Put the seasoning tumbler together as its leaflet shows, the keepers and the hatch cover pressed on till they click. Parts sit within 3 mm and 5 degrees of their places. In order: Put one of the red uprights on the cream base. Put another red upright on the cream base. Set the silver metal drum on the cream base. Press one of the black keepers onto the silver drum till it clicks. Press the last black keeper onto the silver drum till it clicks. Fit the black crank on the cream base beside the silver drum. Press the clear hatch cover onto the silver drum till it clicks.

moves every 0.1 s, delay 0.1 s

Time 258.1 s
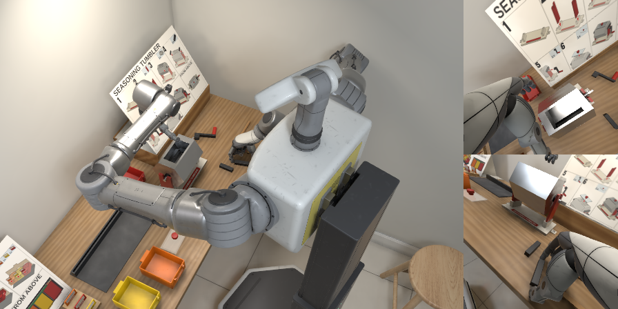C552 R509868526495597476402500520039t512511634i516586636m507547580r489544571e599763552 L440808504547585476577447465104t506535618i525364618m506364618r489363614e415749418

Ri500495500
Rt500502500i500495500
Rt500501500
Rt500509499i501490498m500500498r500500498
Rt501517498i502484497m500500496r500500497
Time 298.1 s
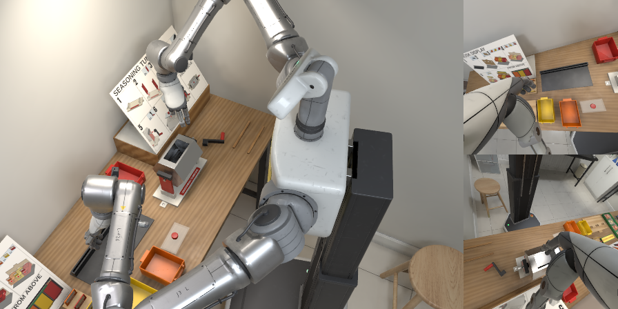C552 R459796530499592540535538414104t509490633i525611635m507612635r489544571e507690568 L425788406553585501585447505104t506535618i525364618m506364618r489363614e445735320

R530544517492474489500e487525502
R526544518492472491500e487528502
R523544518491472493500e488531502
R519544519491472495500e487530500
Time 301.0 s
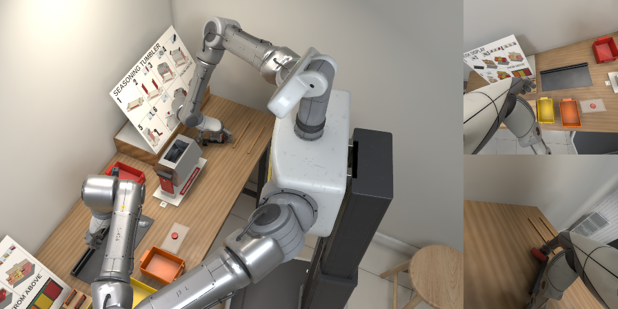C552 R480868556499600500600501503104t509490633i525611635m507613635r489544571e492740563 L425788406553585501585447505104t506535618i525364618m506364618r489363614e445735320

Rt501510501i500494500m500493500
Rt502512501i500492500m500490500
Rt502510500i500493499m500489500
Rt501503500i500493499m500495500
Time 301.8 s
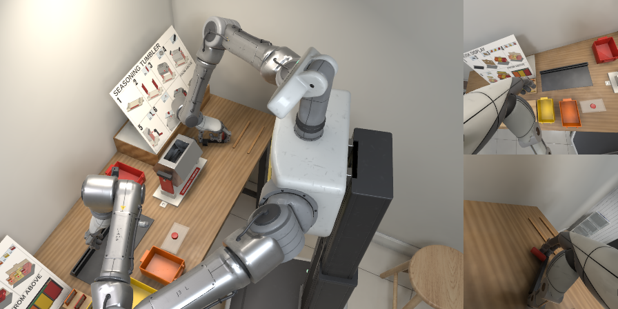C552 R480868556499600500600501503084t511502634i526603636m507602635r489544570e492740563 L425788406553585501585447505104t506535618i525364618m506364618r489363614e445735320

Rt501531498i499484501m499485499r500500497
Rt501530498r500500497
Rt501529498m499484499r500500497
Rt501529498r500500497
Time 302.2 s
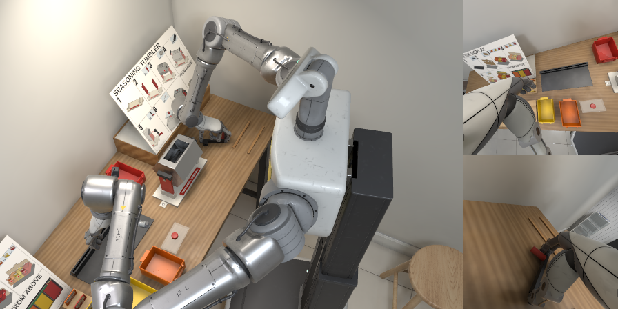C552 R480868556499600500600501503083t511503634i526603636m507602635r489544566e492740563 L425788406553585501585447505104t506535618i525364618m506364618r489363614e445735320

Rt501529498r500501497
Rt501530498r500501497
R501495499t501530498m500485499r500501497
R501486499500500501500t501530498r500501498
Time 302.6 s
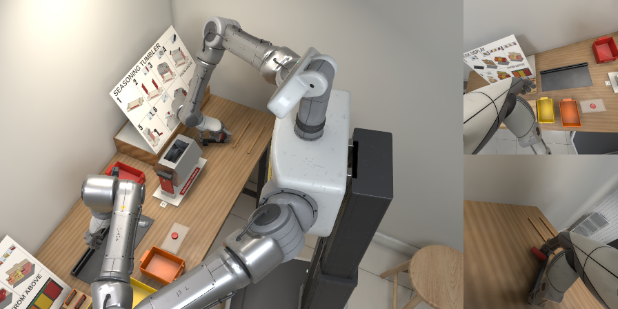C552 R480868556499600500600501503083t511503634i526603636m507602635r489545562e492740564 L425788406553585501585447505104t506535618i525364618m506364618r489363614e445735320

R500480499502501506500t501530498e505479508
R500478498504503515500t501530498r500501499e514471514
R501481495505504521500t501530498e523472518
R502487494505505523500t501530498e535487521
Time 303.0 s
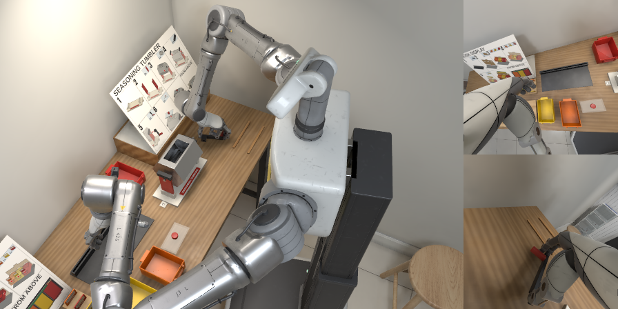C552 R478860555482598505598518501083t511503634i526603636m507602635r489546560e498729569 L425788406553585501585447505104t506535618i525364618m506364618r489363614e445735320

R501493494505505524500t501530498e541500521
R500494495505505525500t501530498e543505519
R499495494505504525500t501530498
R499495494505504525500t501530498
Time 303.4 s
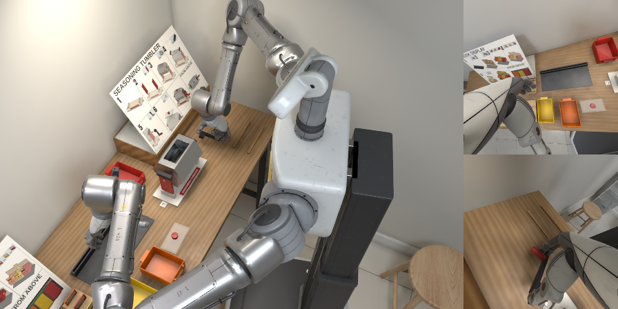C552 R477857554451586515587550497083t511503634i526603636m507602635r489546560e515730577 L425788406553585501585447505104t506535618i525364618m506364618r489363614e445735320

R499496494506505524500t501530498
R499496494506505525500t501530498
R499496494506504525500t501530498
R500496495506504525500t501530498
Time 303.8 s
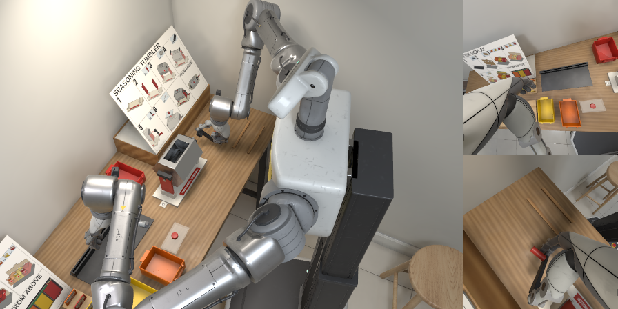C552 R475855552427564525565576497083t511503634i526603636m507602635r489546560e529739580 L425788406553585501585447505104t506535618i525364618m506364618r489363614e445735320

R499496495506504525500t501530498
R498497494506504525500t501530498
R497497495506504525500t501530498
R497498494506504526500t501530498i498484501
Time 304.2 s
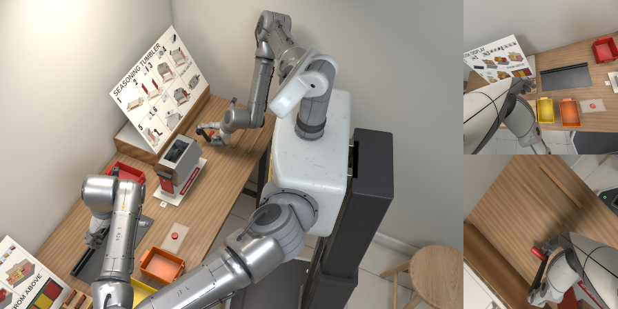C552 R472852550412534534537593501083t511503634i526603636m507602635r489546560e538750579 L425788406553585501585447505104t506535618i525364618m506364618r489363614e445735320

R496498492506504525500t501529498
R494498486506504523500t501529498
R493498484505504518500t501530498
R494499486503502511500t501530498
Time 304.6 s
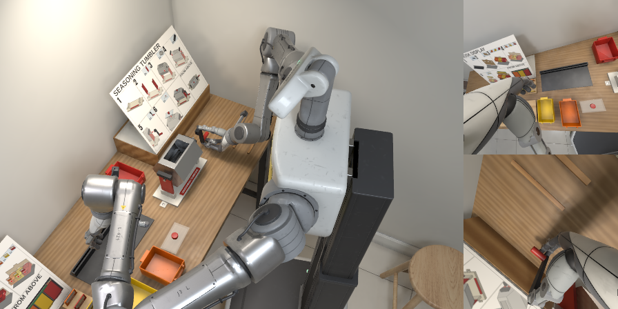C552 R470850546409503541507600507083t511503634i526603636m507602635r489546560e541765574 L425788406553585501585447505104t506535618i525364618m506364618r489363614e445735320

R496499491t501530498
Rt501529498
R501499498t501529498
Rt501530498e495500500
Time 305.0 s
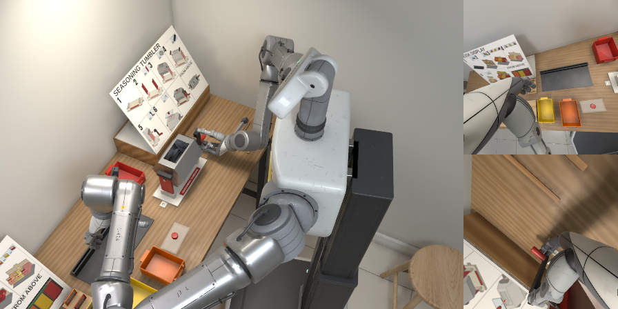C552 R468850544409500541503600508083t511503634i526603636m507602635r489546560e540767572 L425788406553585501585447505104t506535618i525364618m506364618r489363614e445735320

Rt501530498
Rt501530498
Rt501529498
R500499499t501529498
R499499498t501529498
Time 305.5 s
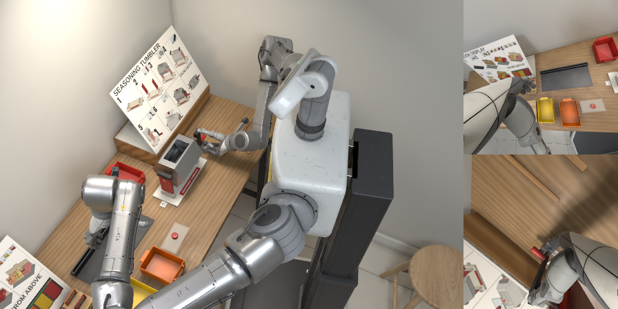C552 R468850544409500541503600508083t511503634i526603636m507602635r489546560e539767573 L425788406553585501585447505104t506535618i525364618m506364618r489363614e445735320

R499499497500499499500t501530498
R499499497t501530498
R499499496500499499500t501529498
R498499495t501529498
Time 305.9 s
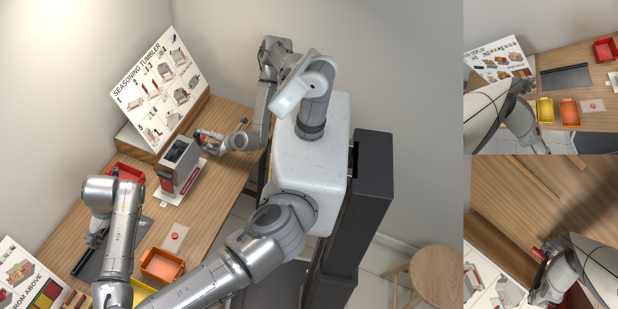C552 R468850543408501540504600508083t511503634i526603636m507602635r489546560e538767573 L425788406553585501585447505104t506535618i525364618m506364618r489363614e445735320

R498499494t501529498
R497499493t501530498
R498499493t501530498
R498499494t501530498
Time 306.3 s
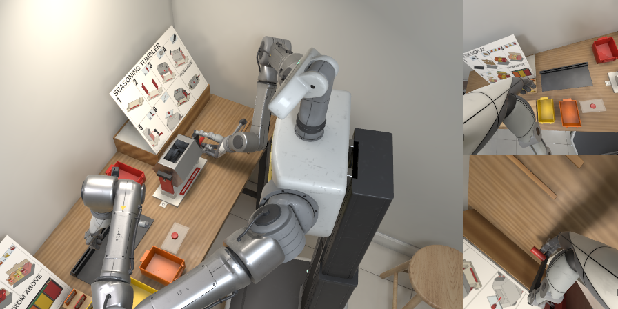C552 R466850540408501540504600507083t511503634i526603636m507602635r489546560e537769572 L425788406553585501585447505104t506535618i525364618m506364618r489363614e445735320

Rt501530498
R500499498t501530498
Rt501530498
Rt501530498
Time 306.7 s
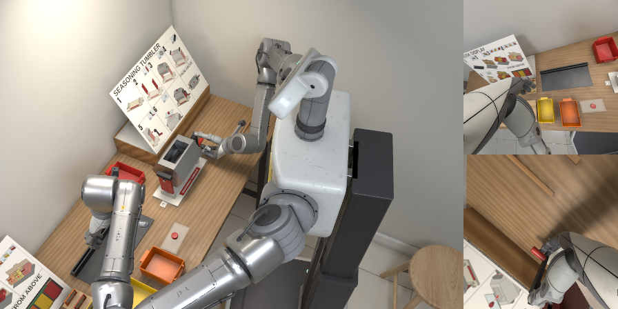C552 R466850539408501540504600507083t511503634i526603636m507602635r489546560e537769571 L425788406553585501585447505104t506535618i525364618m506364618r489363614e445735320

Rt501530498
R500499498t501530498
R499499496t501530498
R498499494t501530498e496500495
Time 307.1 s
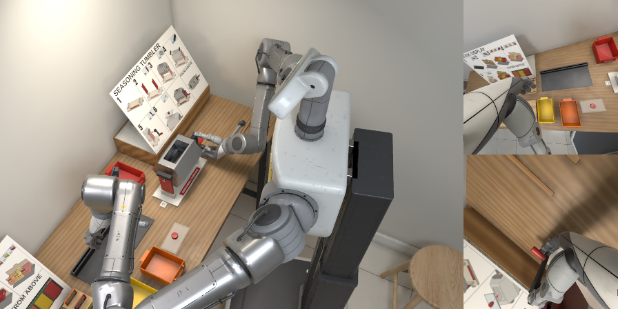C552 R466850539408501540504600508083t511503634i526603636m507602635r489546560e537770571 L425788406553585501585447505104t506535618i525364618m506364618r489363614e445735320

R498499493t501530498
R499499494t501529498
Rt501529498
R501499500t501530498i499485501
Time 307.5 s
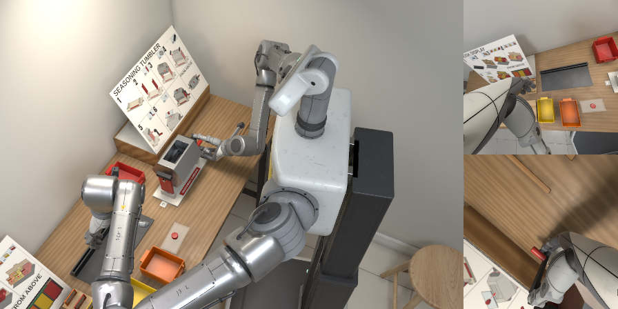C552 R465850537408501540504600508083t511503634i526603636m507602635r489546560e536770570 L425788406553585501585447505104t506535618i525364618m506364618r489363614e445734320

R502499502t501530498
R502499502t501530498
Rt501529498
Rt501529498
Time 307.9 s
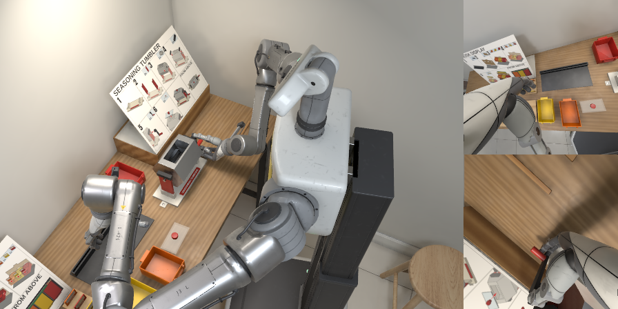C552 R465850538408501540504600507083t511503634i526603636m507602635r489546560e536769570 L425788406553585501585447505104t506535618i525364618m506364618r489363614e445734320

R501499500t501529498
Rt501530498
Rt500515500i499492501m500492500
Rt500499500i500499500m500499500
Ri500501500m500501500
hold
Rt500501500i500501500m500501500
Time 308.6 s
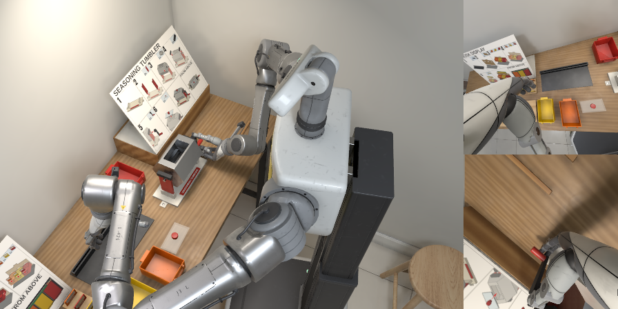C552 R465850538408501540504600508086t510500634i526603635m507603635r489546560e536769570 L425788406553585501585447505104t506535618i525364618m506364618r489363614e445734320

Rt500500501i500501500m500501500
Rt499495500i500505500m500505500r500500501
Rt499491500i500506500m500507500r500498505
Rt499493499m500505500r500499506
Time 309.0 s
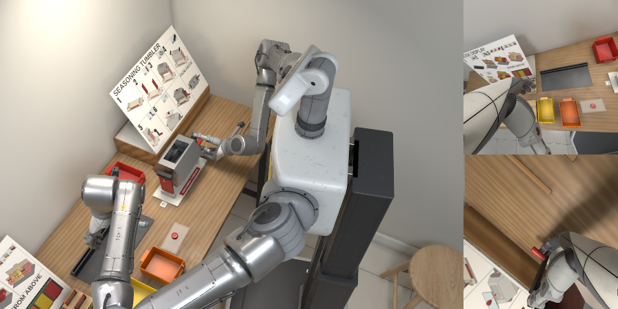C552 R465850538408501540504600508093t510498634i526608635m507607635r489546561e536769570 L425788406553585501585447505104t506535618i525364618m506364618r489363614e445734320

Rt500497500m499501500r500499506
Ri500499500r500499506
Ri500498500
Rr500499503
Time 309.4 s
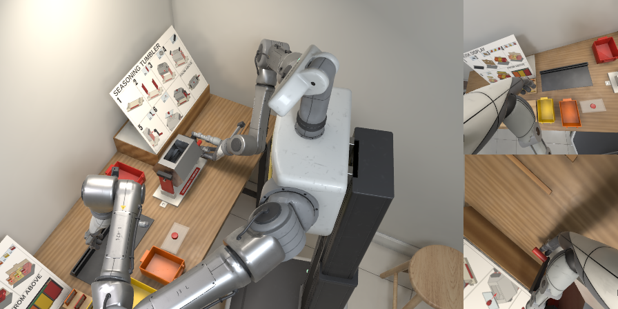C552 R465850538408501540504600508101t509492634i526610635m507609635r489544569e536769570 L425788406553585501585447505104t506535618i525364618m506364618r489363614e445734320

hold
Rr500500501
R504499498
R510499495
R517499492
